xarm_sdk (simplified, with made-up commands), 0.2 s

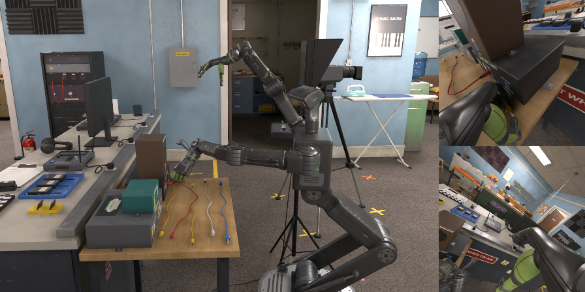R 517 -68 1344, 34 0 -94, 94 0 34, 96, tips 15 -12 123, 21 106 124, 4 106 125, -13 107 122, -28 104 102. L 685 56 838, 39 -7 -92, -20 -98 -1, 20, tips 17 -22 106, 17 -72 108, 6 -43 73, -10 -40 66, -21 -39 60. Base. Camera 111 1772 1516, 19 -95 -26, -98 -19 -1
right.set_servo_cartesian([516.7, -68.3, 1344.1, 159.8, 0.0, 90.3])
right.set_gripper_position(850)
right.move_thumb(15.0, -12.0, 123.1)
right.move_index(21.1, 105.7, 124.2)
right.move_middle(4.0, 106.3, 125.3)
right.move_ring(-12.5, 106.7, 121.6)
right.move_little(-28.1, 104.4, 102.2)
left.set_servo_cartesian([685.1, 56.3, 838.0, -179.5, -23.5, -11.5])
left.set_gripper_position(179)
left.move_thumb(16.6, -22.4, 106.4)
left.move_index(16.9, -71.8, 107.6)
left.move_middle(6.5, -43.4, 73.4)
left.move_ring(-9.5, -40.0, 65.6)
left.move_little(-21.1, -39.3, 59.6)
base.move(0.0, 0.0, 0.0)

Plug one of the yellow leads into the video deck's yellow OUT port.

right.set_servo_cartesian([518.8, -68.3, 1343.2, 159.9, 0.0, 90.3])
right.move_thumb(14.9, -12.0, 123.1)
left.set_servo_cartesian([685.9, 55.5, 832.8, -179.9, -23.3, -11.4])
left.set_gripper_position(184)
left.move_thumb(16.6, -22.4, 106.3)
left.move_index(17.0, -72.3, 107.7)
left.move_middle(6.5, -43.7, 73.9)
left.move_ring(-9.5, -39.9, 65.6)
left.move_little(-20.9, -39.4, 59.7)
base.move(0.1, 0.0, 0.0)
